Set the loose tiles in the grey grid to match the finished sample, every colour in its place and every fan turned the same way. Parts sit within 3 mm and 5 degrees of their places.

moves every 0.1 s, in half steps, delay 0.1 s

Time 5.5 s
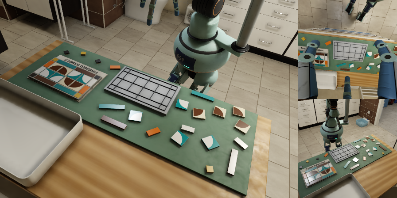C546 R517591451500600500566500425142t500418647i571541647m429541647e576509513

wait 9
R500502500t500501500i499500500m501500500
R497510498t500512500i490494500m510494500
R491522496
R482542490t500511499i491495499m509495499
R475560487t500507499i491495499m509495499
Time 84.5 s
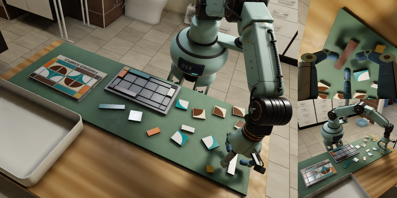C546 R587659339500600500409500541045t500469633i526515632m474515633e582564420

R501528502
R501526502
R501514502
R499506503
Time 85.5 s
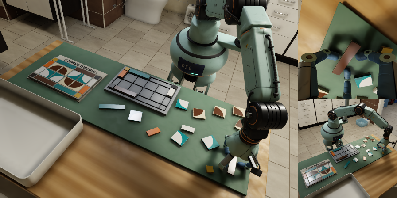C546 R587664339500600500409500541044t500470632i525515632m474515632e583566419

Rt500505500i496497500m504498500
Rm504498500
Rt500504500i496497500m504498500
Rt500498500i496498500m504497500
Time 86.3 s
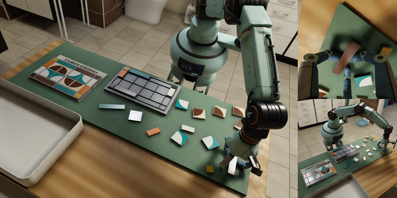C546 R587663339500600500409500541029t500474633i517510633m481511633e583566419

Rt500506497i495497496m508496496
Rt500508496i492495494m509495494
Ri493495495m506495496
Rt500508497i494494496
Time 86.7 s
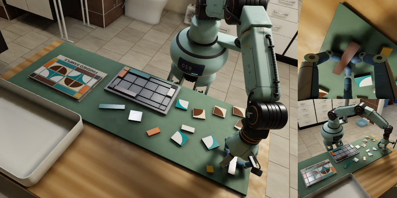C546 R587663339500600500409500541023t500476632i513510631m487510630e583566419

Ri496494498m503495499
Ri497494498
Rm502494498
R500498500
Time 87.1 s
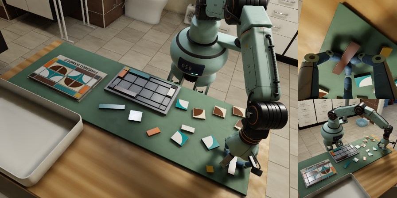C546 R587663339500600500409500541021t500476633i512510631m487510631e583566419

R500494500
R500490500i498493497
R500482500
R499474503
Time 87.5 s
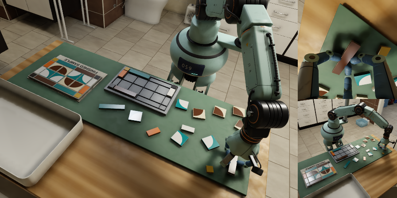C546 R587661339500600500409500541021t500476633i512510631m487510631e583565420

R493464511500494500500
R484460524500486500500i496495496m504495496
R468468548502474499500
R453478569503460498500
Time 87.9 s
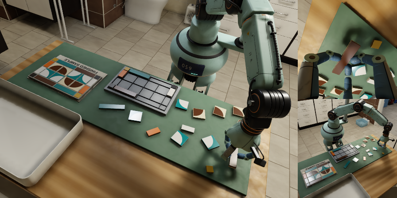C546 R585654343500600500406500534021t500476633i512510631m487510631e582559422

R443488587502454496500
R438496594502454496500
R436498598502452496500
R434498599501452497500
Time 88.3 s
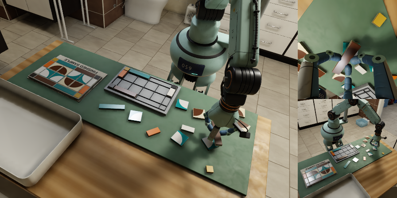C546 R570652365502600501400503495021t500476633i511510631m488510630e573540436

R432500600501452497500
R434500602503450498500
R432500600503450498500
R434500599502452496500
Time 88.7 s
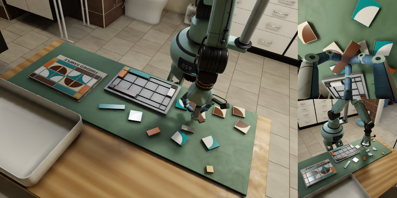C546 R556652386504600502409504460021t500476633i511510631m488510630e567530448

R432500600502452496500
R434500599501452497500
R435500596501452497500
R437500595502452496500
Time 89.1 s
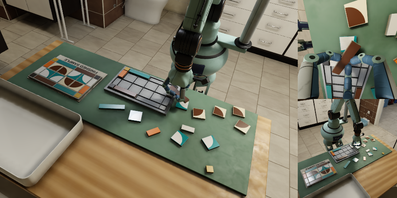C546 R541652408506600503429507430021t500476633i511510631m488510630e561524459

R440500589501454497500
R448500576501456497500
R464508555501466497500
R478516532502480499500
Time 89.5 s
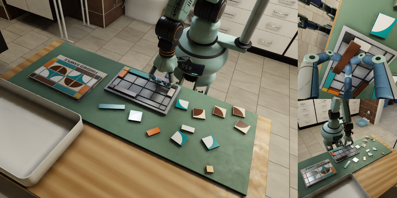C546 R531652424507600505452507412021t500476633i511510631m488510630e558522465

R488514515i497494497m503495498
R497504502500498500500
R500500500
R500500500
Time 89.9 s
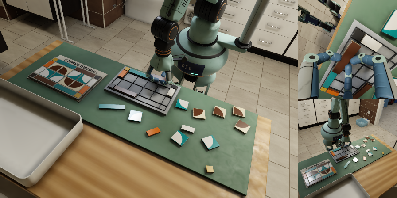C546 R529655427507600505458508410020t500476633i511510631m488510631e556522465

R500502500503500501500
R503510501504496500500
R504520502506494499500
R503520501
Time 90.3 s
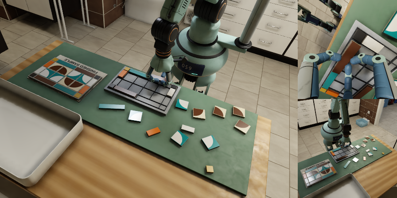C546 R529657427508599508460510409020t500476633i511510631m488510631e555524463

R500512500
R499504498
R496500498
R493500497i498493497m502494497
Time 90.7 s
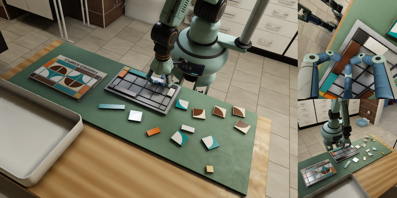C546 R529659427508599509460511409020t500476633i511510631m488510631e555525461

R494500499
R497502499495500508500
R500502500490500513500
R500502500492498510500
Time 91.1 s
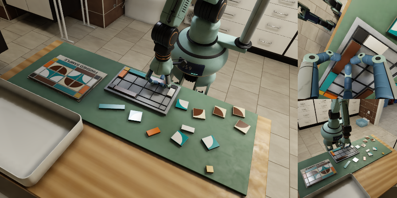C546 R528659427503600505460506409020t500475633i511509631m488509631e556524462

hold
R498500501498500501500
R498500501
R498500501500500500500
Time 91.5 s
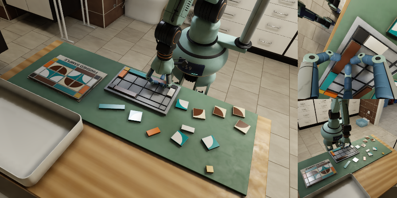C546 R528659427501600503460503408020t500475633i512509631m489509631e556523463

hold
Rt500506497i498496498m501496498
Rt500502499i499498499m500499499
Rt500499500i501500500m499501500
Rt500497500i503502500m497502500
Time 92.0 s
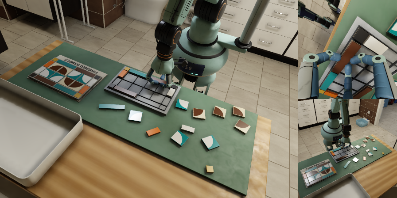C546 R528659427501600504460504408021t500475633i512510631m488509631e556523463

Rt500495500i505503500m495503500
Rt500490501i514506500m487506501
Ri513505501
Rt500499500m491503502
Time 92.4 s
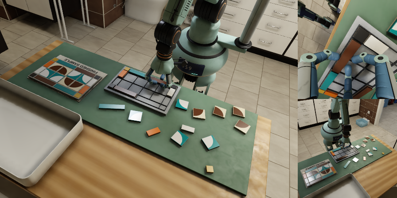C546 R528659427501600504460504408038t500467633i520514631m481513631e556523463

Rt500503499i504501501m495501501
Rt500504499i501500501
hold
R500498500
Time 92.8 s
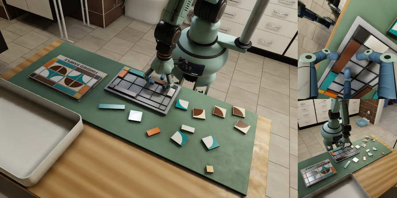C546 R528659427501600504460504408046t500469633i526516632m474515632e556523463

R500492500
R500466500
R500446500
R501458502
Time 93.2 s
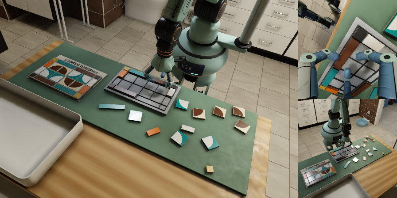C546 R528652427501600503460503408046t500469632i526516632m474515632e559520467

hold
R499500498
hold
R501500497
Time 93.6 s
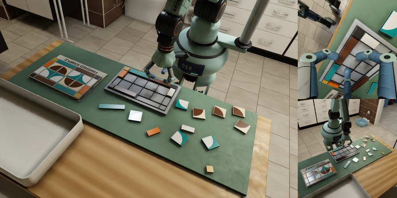C546 R528651427501600504460504408046t500469632i526516632m474515632e560519468

R505500490
R510502475
R519504451
R528506427498502501500
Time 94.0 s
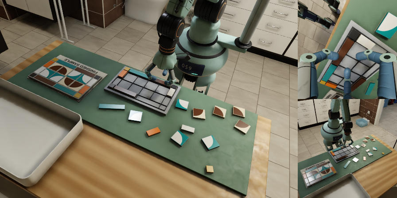C546 R530651423501600504460504408046t500469632i526516632m474515632e560520467

R534506411
R538506401497502499500
R539506396
R540508398496502500500
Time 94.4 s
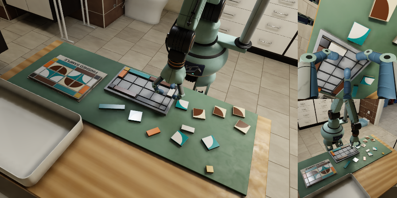C546 R539652400501600503459503409046t500469632i526516632m474515632e561527454

R540508398
R540508398
R535508408496502500500
R531512420
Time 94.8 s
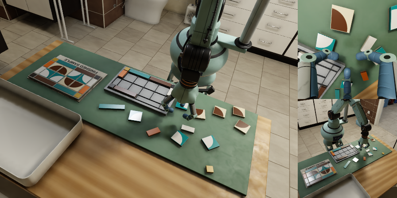C546 R547654379500600501458501409045t500469632i526516632m474515632e564535443

R522522444
R514528466
R506518482
R501506494
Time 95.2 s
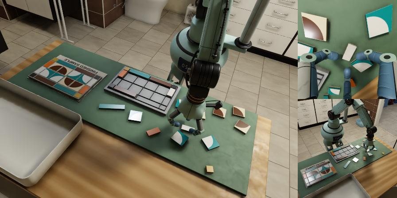C546 R551659370500600501457501410045t500469632i526516632m474515632e565541437

hold
hold
R498508501
R500516500
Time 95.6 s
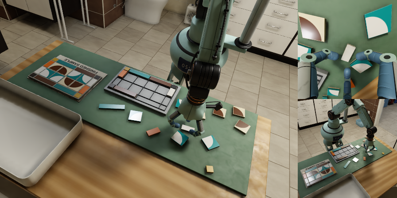C546 R551659370500600500457500410045t500469632i526516632m474515632e565542436

R500516500
R500508500
R500504500
hold
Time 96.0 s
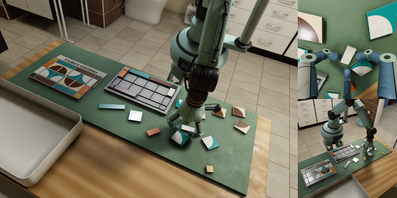C546 R551662370500600500457500410045t500469632i526516632m474515632e564543435

hold
hold
Rt500510500i490494500m510494500
hold
Rt500506500
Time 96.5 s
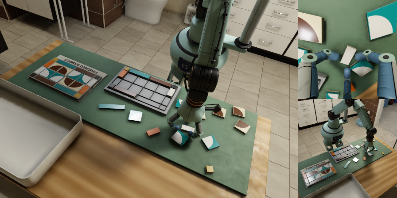C546 R551662370500600500457500410031t500476633i520512633m480512633e564543435

Rt500503500
Rt500497500i500499500m501500500
Rt500499499i497498498m502499498
Rt500502498i495496496m505497497
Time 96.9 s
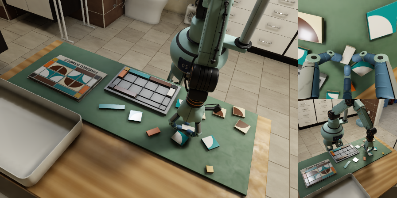C546 R551662370500600500457500410026t500476632i517510633m483510632e564543435

Rt500506497i492495495m508495495
Rm506496497
Rt500504498i497497499m503498499
Rm502497499
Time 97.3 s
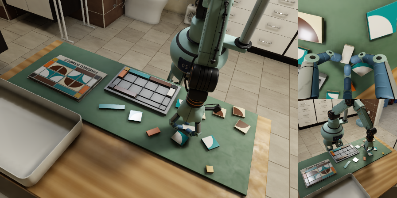C546 R551662370500600500457500410021t500477632i513510631m487508631e564543435

Rt500505498
Ri499496499
hold
hold
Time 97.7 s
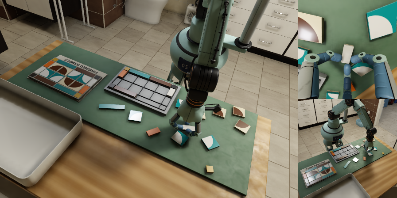C546 R551662370500600500457500410021t500477632i514510632m486507631e564543435

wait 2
Rt500504498i499495499m501500500
R498500501
R499500506
R498500508i499495498m502499499
R496500509t500502499i500496499m501500500
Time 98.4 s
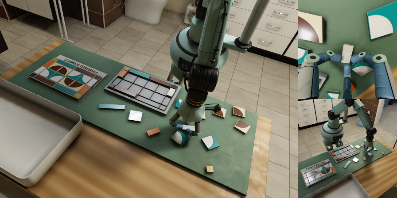C546 R551662371500600500457500410021t500477632i514510632m487507631e564542436

R497500507i500497499m499501500
hold
hold
Ri499498499
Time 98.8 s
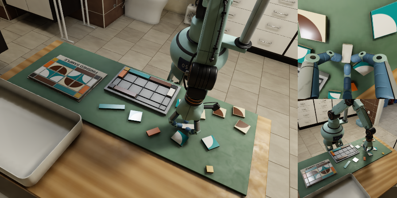C546 R550662372500600500457500410022t500477632i516509633m486508631e564542436

Rt500501500i500499500m501500500
Rt500499500i501501500m499500500
Rt500496500i503502500m498501500
Rt500494500i505503500m495502500
Rt500492500i510506500m489507501
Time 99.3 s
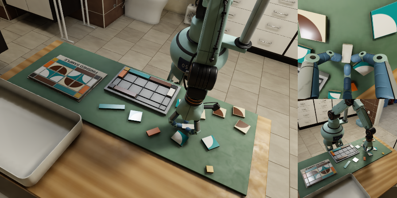C546 R550662372500600500457500410025t500475633i517510633m485508631e564542436

Rt500495500m489506501
Rm492505501
Rm496502501
R500498500
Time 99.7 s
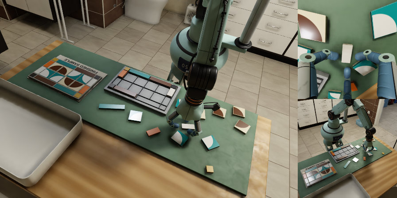C546 R550662372500600500457500410044t500469633i525515633m475514632e564542436

R500496500
R500494500
R500492500
R500494500
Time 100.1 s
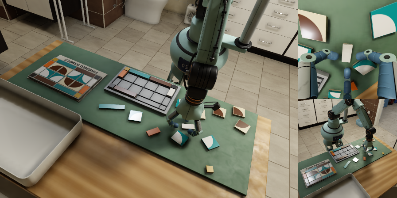C546 R550661372500600500457500410045t500469633i526516633m474515632e564542437

hold
hold
R504494500500494500500
R509490499500486500500
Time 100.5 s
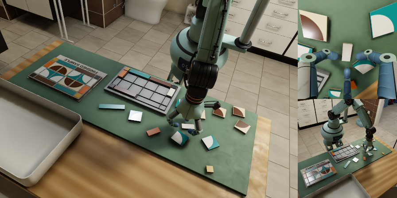C546 R550660372500600500457500410045t500469633i526516633m474515632e564541437

R518492496500474500500
R524498493500464500500
R520500495500468500500
R512500497500480500500
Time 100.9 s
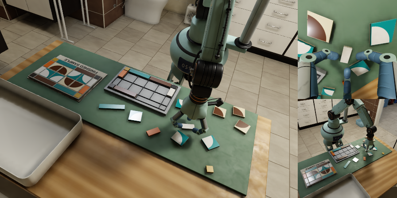C546 R554659371500600500478500403045t500469633i526516633m474515632e566540437

R506500499500492500500
hold
R500500500
R498500501500500500500
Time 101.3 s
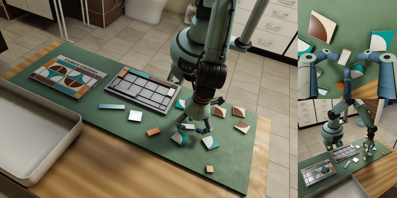C546 R556659370500600500484500401045t500469633i526516633m474515632e567540437

R500500500500498500500
R504502502500486500500
R505504504500476500500
R504508502500482500500
R503514501
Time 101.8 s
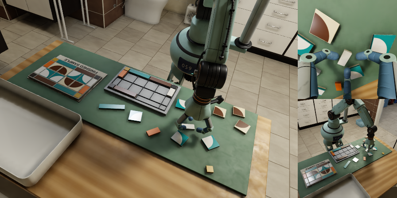C546 R556659371500600500495500400045t500469633i526516633m474515632e567541437

R500514500
R500510500
hold
hold
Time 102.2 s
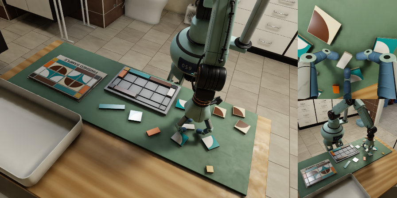C546 R556662371500600500496500400045t500469633i526516633m474515632e567542436

hold
Rt500511500i490494500m510494500
hold
Rt500506500m506497500
Rt500503500m504498500
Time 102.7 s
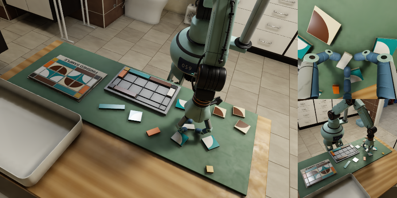C546 R556662371500600500496500400031t500477633i520512633m480511633e567542436

Rt500499499i499499498m502498498
Rt500501498i497498497m504497497
hold
Rt500504498i495497498m504497498
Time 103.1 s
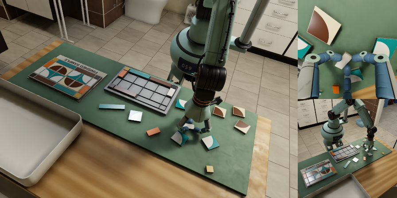C546 R556662371500600500496500400025t500477632i516510631m484510632e567542436

Rt500505498
Ri496497498m504497498
Rt500506498i496497498m505496498
Rt500505498i498497498m504496498
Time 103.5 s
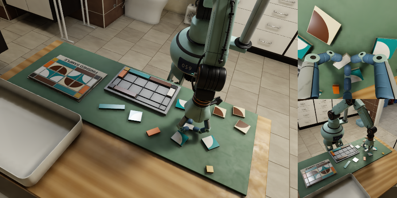C546 R556662371500600500496500400022t500478632i514508631m485510632e567542436

Ri498498499m503495498
hold
R498500501
R496500505
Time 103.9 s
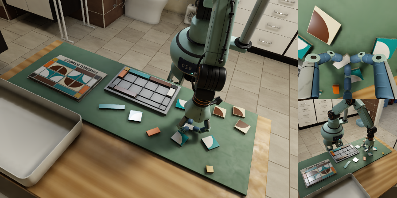C546 R556662371500600500496500400021t500478632i514508631m485510632e567542436

R492500510
R488500515m503494497
R484500517
R484500517m502494498
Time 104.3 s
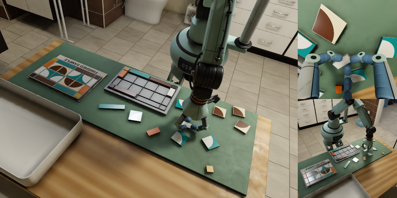C546 R554662374500600500496500400021t500478632i514507631m484510632e566540437

R486500516t500504498i499499500
R490500511
R496500505t500503498m502495498
R499502503t500502499i501501501m501497499
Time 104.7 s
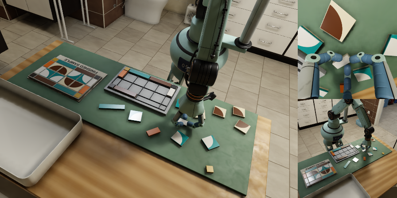C546 R552662376500600500496500400021t500478632i513507630m484510633e565539439

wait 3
R500500500t500501500m500499500
Rt500499500i501500500m499501500
Rt500496500i503502500m497502500
Rt500494500i505503500m495503500
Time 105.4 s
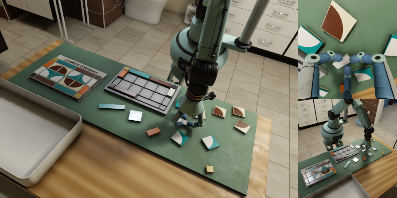C546 R552662376500600500496500400022t500478633i513507631m483510633e565539439

Rt500491501i512507501m490505500
Rm492504500
Rt500497500i508505502
Ri504503501
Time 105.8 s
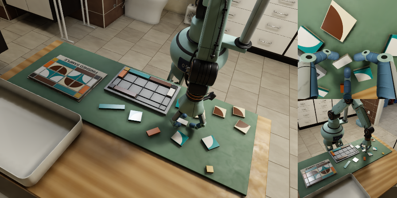C546 R552662376500600500496500400042t500469633i523513632m475515633e565539439

R500498500
R500496500
R500494500
R500492500
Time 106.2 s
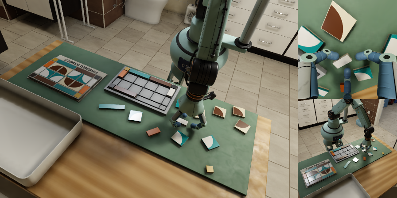C546 R552661376500600500496500400045t500469633i526515632m474515633e565539439

R500494500
hold
R500498500
hold
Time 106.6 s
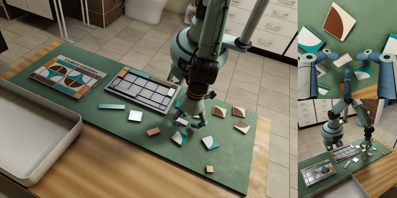C546 R552660376500600500496500400045t500469633i526515632m474515633e565538439

hold
R497496499500510500500
R493492500500522500500
R487492501500542500500
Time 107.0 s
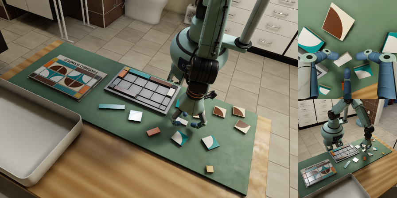C546 R551659376500600500488500401045t500469633i526515632m474515633e565538440

R483496503500558500500
R485500502500550500500
R489500502500534500500
hold
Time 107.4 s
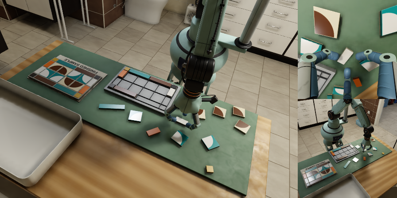C546 R548659377500600500455500411045t500469633i526515632m474515633e563538440

R498500501500504500500
hold
hold
R500514500
